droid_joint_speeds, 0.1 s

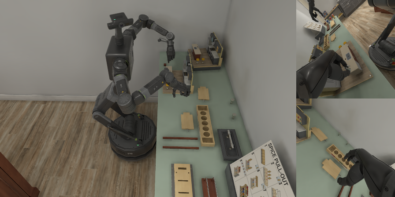R joints 80 78 -65 118 76 -71 31, 439 -329 1073, 0 0 -100, 98 18 1, 67, tips 15 6 124, 24 88 125, 6 88 125, -10 40 66, -21 39 60. L joints 101 72 -115 106 127 -56 -74, 375 277 942, 1 -3 -100, -1 100 -3, 0, tips 15 -37 125, 16 -56 125, 6 -44 68, -10 -41 60, -21 -40 55. Torso joints 325. Base. Camera 305 -1452 2124, -6 72 -69, 100 5 -3

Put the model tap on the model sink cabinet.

[0.00, 0.00, 0.00, 0.00, 0.00, 0.00, 0.00, 0.30, 0.000, 0.000, 0.000, 0.000, 0.000, 0.000, 0.000, 0.000, 0.000, 0.000, 0.000, 0.000, 0.000, 0.000, 0.000, -0.09, -0.52, 0.13, 0.08, -0.17, 0.34, 0.58, 1.00, 0.000, 0.000, 0.000, 0.000, 0.000, 0.000, 0.000, 0.000, 0.000, 0.000, 0.000, 0.000, 0.000, 0.000, 0.000, 0.000, 0.000, 0.000, 0.00]
